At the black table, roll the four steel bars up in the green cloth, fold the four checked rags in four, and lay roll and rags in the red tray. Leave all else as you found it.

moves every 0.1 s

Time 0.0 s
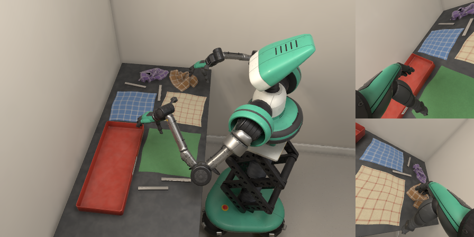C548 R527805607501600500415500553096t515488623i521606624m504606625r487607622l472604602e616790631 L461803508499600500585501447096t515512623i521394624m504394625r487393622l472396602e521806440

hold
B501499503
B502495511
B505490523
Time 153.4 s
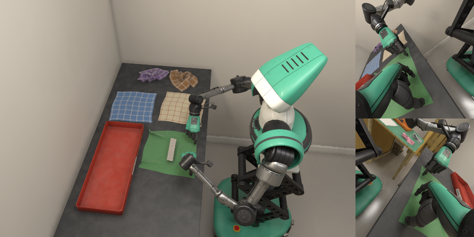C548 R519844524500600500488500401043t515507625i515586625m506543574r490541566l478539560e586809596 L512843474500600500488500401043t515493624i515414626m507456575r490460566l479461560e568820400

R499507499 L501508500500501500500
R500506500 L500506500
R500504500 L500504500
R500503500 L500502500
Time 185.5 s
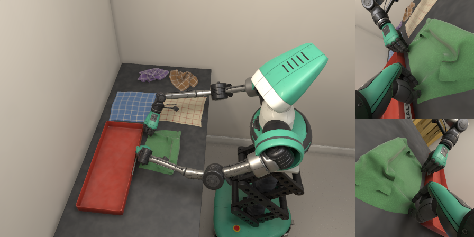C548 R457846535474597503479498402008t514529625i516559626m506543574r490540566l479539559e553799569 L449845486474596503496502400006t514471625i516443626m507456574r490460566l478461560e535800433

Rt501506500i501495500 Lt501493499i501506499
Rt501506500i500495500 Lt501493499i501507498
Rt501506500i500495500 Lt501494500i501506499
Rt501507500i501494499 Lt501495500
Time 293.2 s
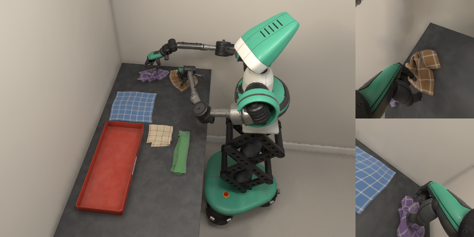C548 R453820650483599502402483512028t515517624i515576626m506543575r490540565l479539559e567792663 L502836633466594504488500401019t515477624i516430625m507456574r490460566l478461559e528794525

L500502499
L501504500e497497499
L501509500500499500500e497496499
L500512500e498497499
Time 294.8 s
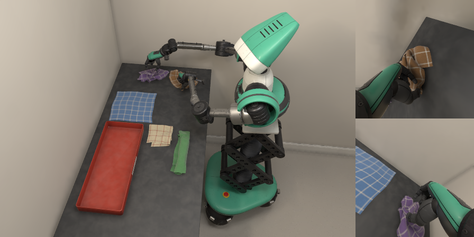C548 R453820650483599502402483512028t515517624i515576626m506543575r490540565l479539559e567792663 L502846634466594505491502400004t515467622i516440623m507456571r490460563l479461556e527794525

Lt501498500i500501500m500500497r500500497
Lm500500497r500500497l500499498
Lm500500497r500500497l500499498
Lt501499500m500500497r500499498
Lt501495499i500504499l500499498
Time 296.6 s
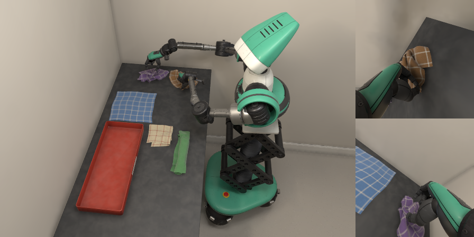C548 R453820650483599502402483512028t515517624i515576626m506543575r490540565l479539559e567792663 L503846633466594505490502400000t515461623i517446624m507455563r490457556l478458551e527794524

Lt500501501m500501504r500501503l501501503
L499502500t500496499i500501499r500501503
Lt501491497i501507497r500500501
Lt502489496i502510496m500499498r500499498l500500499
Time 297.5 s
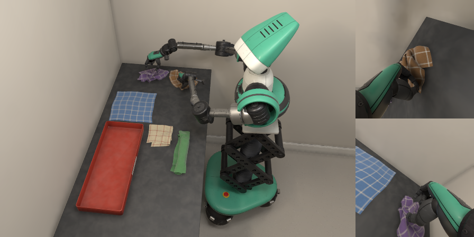C548 R453820650483599502402483512028t515517624i515576626m506543575r490540565l479539559e567792663 L502846634466594505491502400000t515458623i517449623m507455563r490457557l478458551e527794525

hold
Lr500500499
L500500500
L500499499
L499497499
L499494498
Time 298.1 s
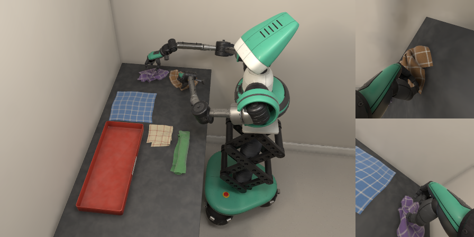C548 R453820650483599502402483512028t515517624i515576626m506543575r490540565l479539559e567792663 L502845633466594505491501400000t515458623i517448623m507455563r490457556l478458551e527794524

L499492497e496493497
L498492494t500500502i499498502m499502512r500502510l501503509e493490495
L496492491499501500500e491488491
L495494487t500499501i499500501e491491488
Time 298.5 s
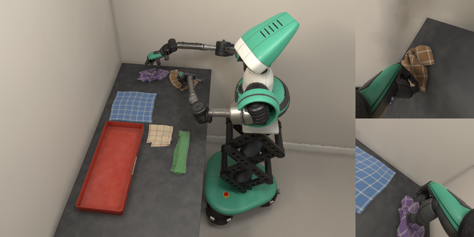C548 R453820650483599502402483512028t515517624i515576626m506543575r490540565l479539559e567792663 L501842631466594504490501401000t514459625i516445625m506457573r490459565l479461559e524791522

L494494484t500497500i500504500
L494495484500501500500t501494498i501505498m500499500l500499499
L496497489t502488496i502511496m500500497r500500497l500500498
Lt501492498i501506498l501500497
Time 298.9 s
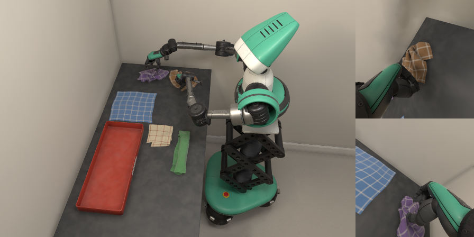C548 R453820650483599502402483512028t515517624i515576626m506543575r490540565l479539559e567792663 L499841625466594505489501401000t514457624i517447625m506456572r490459564l479461558e522789516

Lt501495499i500504499m500500497r500500497l501500497
Li501504499m500500497r500500497
L500499500500499500500m500500497l500499498
L500499500501498499500
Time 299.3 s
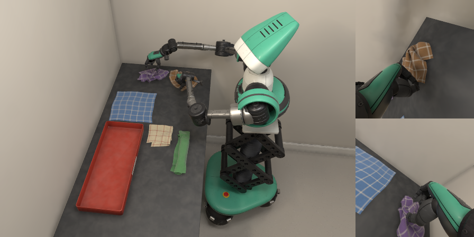C548 R453820650483599502402483512028t515517624i515576626m506543575r490540565l479539559e567792663 L499841625466594504490501401000t514457625i517446626m506456569r490459561l479460555e522789516

L500498502502495499500t501498499i500503499l500499500
L500498503502493498500t501500499i500501499m500500503r500500502l500500502
L500497504502492498500t501508500i499494500m500500505
L500496503502491498500t501504500i500497500m500500505
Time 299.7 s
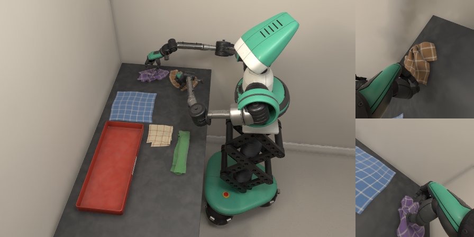C548 R453820650483599502402483512028t515517624i515576626m506543575r490540565l479539559e567792663 L499840626468595504498503400000t515460624i517445625m506457571r490459562l479460557e522790517

L500496503503491498500t500507500i499494500m500500502r500500502l500500502
L500497503503491498500t500502500i500499500m500500501
L500497503503491498500t500507500i499494500r500500502l500500502e501500503
L500497504502491498500t500502500i499498500r500500502
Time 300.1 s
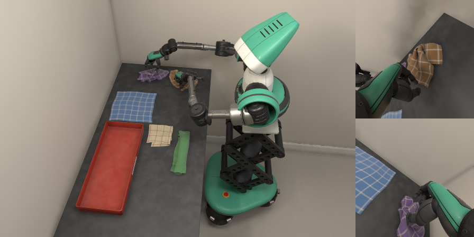C548 R453820650483599502402483512028t515517624i515576626m506543575r490540565l479539559e567792663 L499839628470595504510507401002t515466624i516440626m506457574r490459564l479460559e523791518

L500496504502491498500t500506500i499493500l500501501e500496504
L500498503502491497500t500501500i499498500
L500497503503491498500t500506500i499494500
L499498504503491498500t500501500i500499500
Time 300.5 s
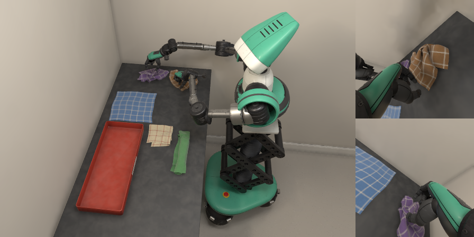C548 R453820650483599502402483512028t515517624i515576626m506543575r490540565l479539559e567792663 L499838629473596503524510404011t515472624i515435626m506456574r490459566l478461560e523791519

L500499505503490498500t500506500i500494500
L499501506502489497500t500501500i500499500
L499503507502489497500t501506500i500494500e503498510
L499504508502489498500t501501500i500499500e502493511
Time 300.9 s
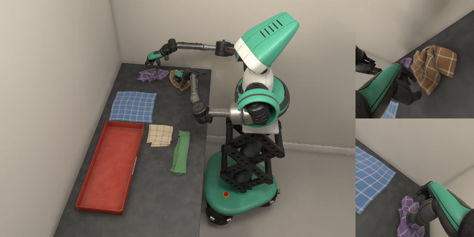C548 R453820650483599502402483512028t515517624i515576626m506543575r490540565l479539559e567792663 L499839632477597503539512409017t515476625i515430626m506456574r490459566l478461560e525791523

L499504507502489498500t500506500i500494500e502494511
L499504507503489498500t500501500i500499500
L499504506502491498500t500506500i500494500
L500502504501494499500t500508500i500491500
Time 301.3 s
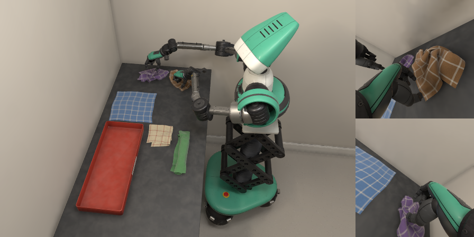C548 R453820650483599502402483512028t515517624i515576626m506543575r490540565l479539559e567792663 L498840635479598503551513415024t515480625i515425626m506457574r490459566l478461560e526791527

L500501502t500508500
L500500501501499500500i500496500
hold
hold
hold
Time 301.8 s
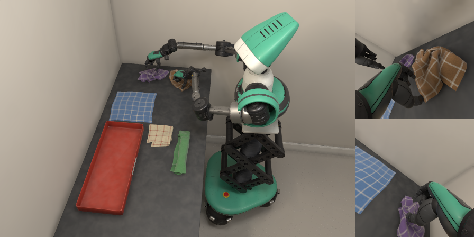C548 R453820650483599502402483512028t515517624i515576626m506543575r490540565l479539559e567792663 L498840635479598503553514416034t515487625i515419626m506457574r490459566l478461560e527791528

L501501500
L501503501
L501507502
L501509503
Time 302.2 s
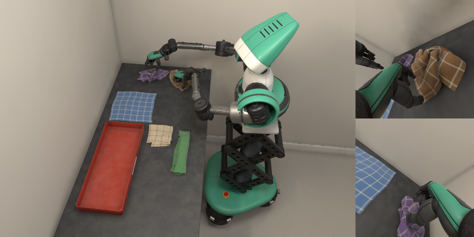C548 R453820650483599502402483512028t515517624i515576626m506543575r490540565l479539559e567792663 L498842636479598503553514416034t515487625i515419626m506457574r490459566l478461560e528792528

L501511503
L501510503
L501508502
L500507501
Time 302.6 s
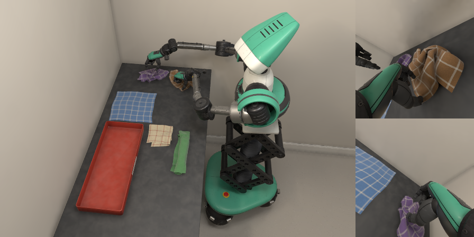C548 R453819650483599502402483512028t515517624i515576626m506543575r490540565l479539559e567792663 L499845637479598503552514416034t513487624i515419626m506457574r490459566l478461560e529793530

L499507500
Lt504499500
hold
Lt505499501
Lt506499501
Lt504498501i500502500
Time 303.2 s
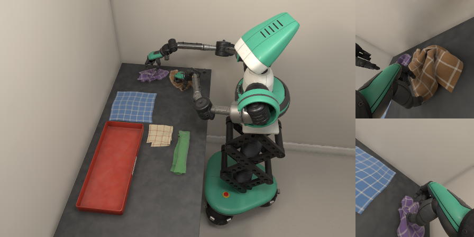C548 R453820650483599502402483512028t515517624i515576626m506543575r490540565l479539559e567792663 L499845637480598502552513416034t512487624i515419626m506457574r490459566l478461560e529793530

Lt503491499i500509499m500500499r500500499l500500499
Lt503483498i501516498m500500497r500500497l501500497
Lt504477496i502519496m500500497
L498506500t504486499i501507499m500500497r500500497l501499497
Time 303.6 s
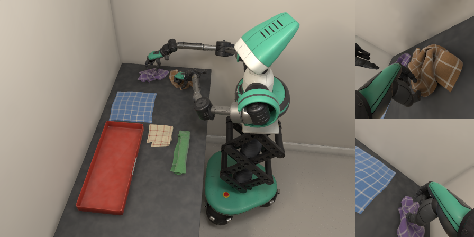C548 R453820650483599502402483512028t515517624i515576626m506543575r490540565l479539559e567792663 L499846637480598502552513416008t514470622i517437623m506457571r491460563l479461557e529793530

Lt502498501i499498501m500500497r500500497l501499497
Lm500500497
Lt501505502i499497501
Lt501508502i500496501m500500502r499500502l500501502
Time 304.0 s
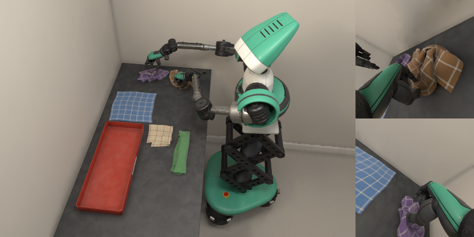C548 R453820650483599502402483512028t515517624i515576626m506543575r490540565l479539559e567792663 L499846637479598503552514416009t514468622i516433625m506457568r491460561l480460554e529793530

Lt501511502i500494501m500499504r499500504
Lt501512502i499494500m500499504
Lt501513502m500500502r500500502l500500502
Lt501515502m500500502r500500502
Lt502516503l500500502
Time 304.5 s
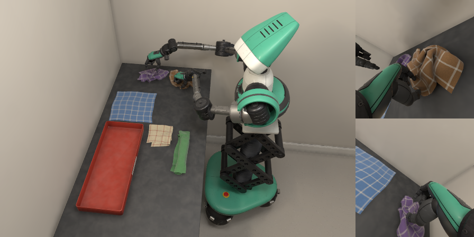C548 R453820650483599502402483512028t515517624i515576626m506543575r490540565l479539559e567792663 L499845637479598503552514416015t514471622i515426625m506456573r490460565l479461558e529793530

Lt502517503m500500502
Lt501506502
Lt502498501i501505500m500500499r500500499
Lt502492499i501511499m500500497r500500497l500499498
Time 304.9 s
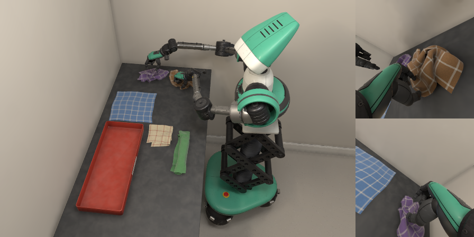C548 R453820650483599502402483512028t515517624i515576626m506543575r490540565l479539559e567792663 L499845637479598503552514416017t514473623i515427625m506456574r490460566l479461559e529793530

Lt502488497i501514497m500500497l501500497
Lt502485496i501514496m500500497r500500497l501499497
Lt501508502i499494502m500500502r500500502l500500502
Lt500516504m500500502r500500502
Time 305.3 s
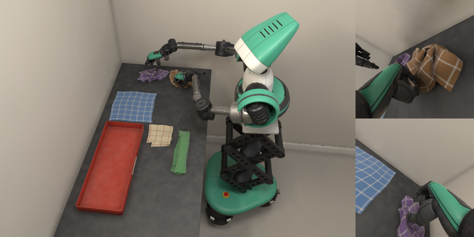C548 R453820650483599502402483512028t515517624i515576626m506543575r490540565l479539559e567792663 L499846637479598503552514416000t515462621i516440623m506456571r490460563l479461557e529793530

Lt500520505m500500502r500500502l500500502
Lt501520504m500500502r500500502l500500501
Lt501519503
Lt501519502r500500501
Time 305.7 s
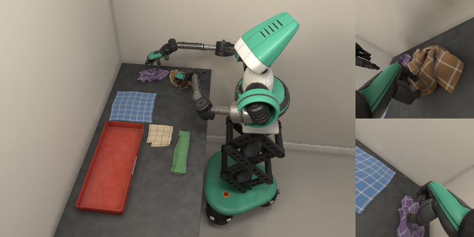C548 R453820650483599502402483512028t515517624i515576626m506543575r490540565l479539559e567792663 L499845637479598503552514416012t514470624i515431626m506456574r490460566l478461559e529793530

L500500500500500500500t502518502
Lt502518502
hold
Lt502508500
Lt502506500
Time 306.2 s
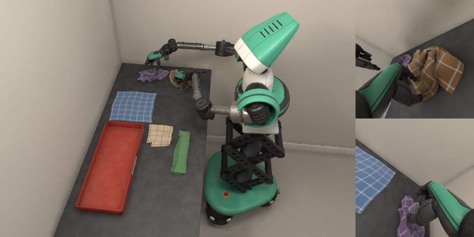C548 R453820650483599502402483512028t515517624i515576626m506543575r490540565l479539559e567792663 L499844638479598503552514416025t514483625i515430626m506456574r490460566l478461559e529793530

Lt502503500i500501500
L499504499t501496499i500503499
L499506499t501487498i501510498m500500498r500500498l501500499
L499507499499499500500t502476495i503520494m500500497r500500497l501500497
Lt504466489i505528488m500500497r500500497
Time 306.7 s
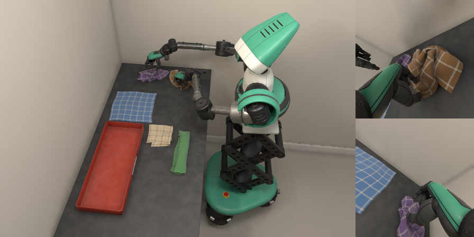C548 R453819650483599502402483512028t515517624i515576626m506543575r490540565l479539559e567792663 L499845637480598503553513416009t514473623i516442623m507456572r490460564l479461558e530793531

Lt504470489i504524489m500500497r500500497l501500497
L500501500t503481493i503515493m500500497r500500497
Lt502485495i502511496m500500497r500500497l501499498
Lt501488496i501509497m500500497r500500497l500500498
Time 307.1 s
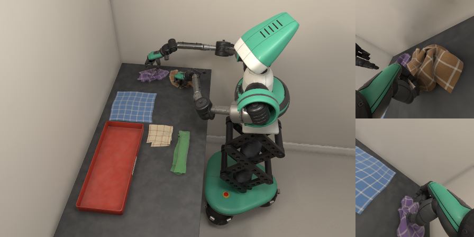C548 R453820650483599502402483512028t515517624i515576626m506543575r490540565l479539559e567792663 L499846637479598502553513416000t515463621i517448621m507456569r490460561l479460555e530793531

Lt501494498i501505499m500500497l500500498
Lt501495499i501504500m500500497r500499497l500500498
Lt501497500i500502500m500500497l500499498
L500502499i500503500
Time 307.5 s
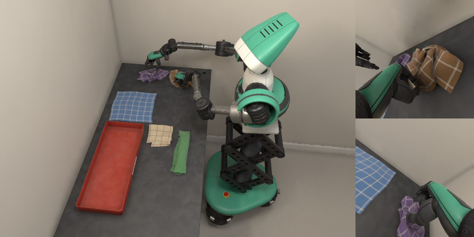C548 R453820650483599502402483512028t515517624i515576626m506543575r490540565l479539559e567792663 L499846637479598502553513416000t515463622i517447623m507456565r490459557l479460552e530793531

Lt501498500i500503500m500499498r500499499l500499499
Lt501500500i500501500l500499499
Lt501501501i500500501m500499500r499498500l500499500
Lt501502501i500499500m500500502r499499501l500500502
Lt501503502i500499501m500501504r500500503l501501503
L499503499m500501504r500501503l501501503
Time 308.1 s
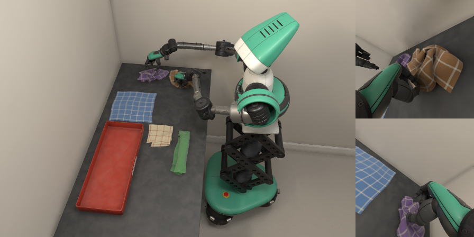C548 R453820650483599502402483512028t515517624i515576626m506543575r490540565l479539559e567792663 L499846637479598502553513416000t515462622i517446624m507456565r490458558l478459553e530793531

Lt500504501m500501504r500501503l501501503
Lt500502501i500501500m500500504r500501503
Lt501498500i501506498
L499503499500500500500t501493498i501510496m500500499r500500499l500500499
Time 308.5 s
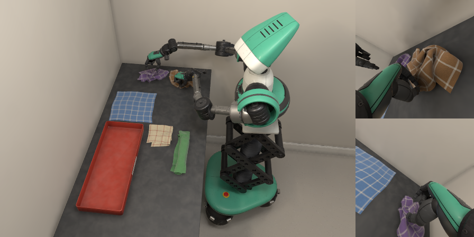C548 R453820650483599502402483512028t515517624i515576626m506543575r490540565l479539559e567792663 L499846637479598502553513416000t515462623i517446625m507456570r490459562l479460556e530793531

Lt502490497i502512495m500500497r500500497l500500498
Li502512495
Lm500500497r500499497l500499498
Lm500500497l500499498
Lm500500497r500499498
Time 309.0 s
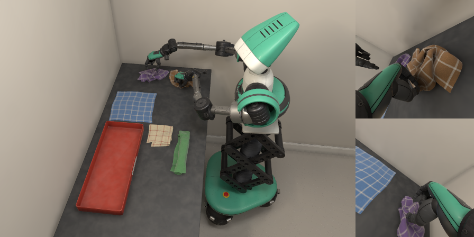C548 R453820650483599502402483512028t515517624i515576626m506543575r490540565l479539559e567792663 L499846637479598503553513416000t515461623i516446625m507456566r490458558l478459553e530793531

Lm500499497r500499498l500499498
hold
L498502499
L498501499
L498499499
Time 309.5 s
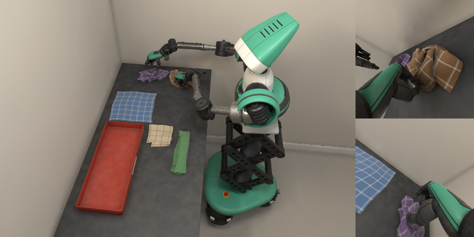C548 R453820650483599502402483512028t515517624i515576626m506543575r490540565l479539559e567792663 L499846637480598502553513416000t515461623i516446625m507455563r490458556l478458551e530793530

L498496498
L499494497
L499492495500501500500t501494499i501509497r499499499
L499493492500502500500t501498500i501505499r499499500
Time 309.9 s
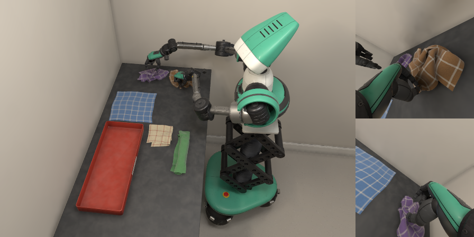C548 R453820650483599502402483512028t515517624i515576626m506543575r490540565l479539559e567792663 L499843636479598503552513416000t515462623i516446625m507455563r490457556l478458551e529793529

L497494488499504500500m500500501r500500501l501500501
L497496485499505500500t501497499i501506498
L496496484499505500500t501496499i501506498m500500502
L496497483499505500500r500500501l500501501
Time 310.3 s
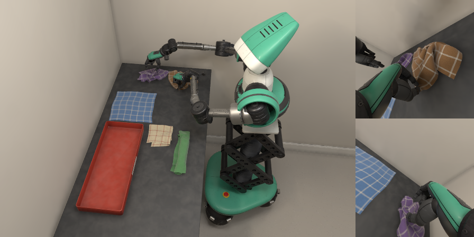C548 R453820650483599502402483512028t515517624i515576626m506543575r490540565l479539559e567792663 L497842630479598503547512412000t515462623i517447625m507455565r490457557l479458552e525792523

L496497483499505500500
L496498485499505500500
L497498489499504500500
L498499494
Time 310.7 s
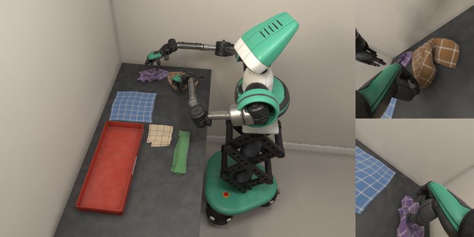C548 R453820650483599502402483512028t515517624i515576626m506543575r490540565l479539559e567792663 L496841624479598503541511410000t515462624i517447625m507455565r490457558l478459552e523792516

L500499498
hold
hold
L499500497500501500500
R501500499 L499500495
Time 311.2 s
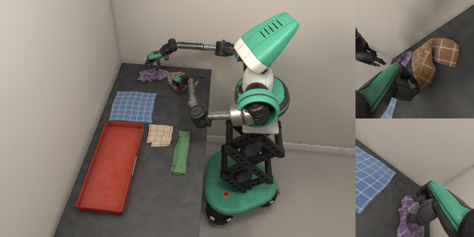C548 R453820650483599502402483512028t515517624i515576626m506543575r490540565l479539559e567792663 L496841624479598503540511409000t515462624i517447625m507455565r490457558l478459552e523792516

R502500498 L498499490499502499500e496496491
R504500497 L497499486499503499500e494495487
R505500496 L496499481499505499500
R506501495 L495500477499505499500
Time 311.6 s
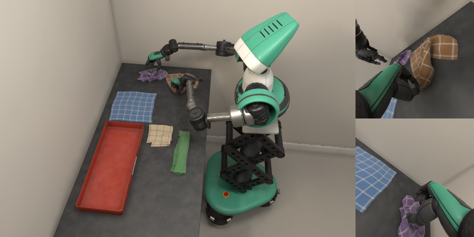C548 R454820649483599502402483512028t515517624i515576626m506543575r490540565l479539559e568793664 L495841619480598503537510408000t515462624i517447625m507455565r490457558l478459552e521791510

R506501495 L494499476499506499500
R506501495 L494499475499506499500
R506501495 L494499474498506499500
R506500494 L494499474498506499500
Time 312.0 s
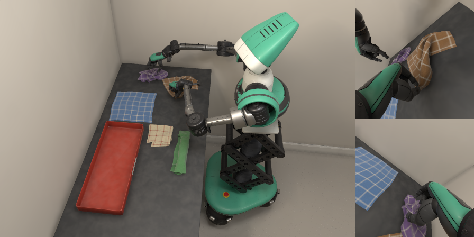C548 R457820647483599502402483512028t515517624i515576626m506543575r490540565l479539559e569793665 L492841607481598502528508404000t515462624i517447625m507455565r490457558l478459552e519790500

R506501495 L494499474499506499500
R506501495 L494500474499506499500
R507502494 L493500474498506499500e499492478
R508501492499500500500 L493500475498506499500e499492479
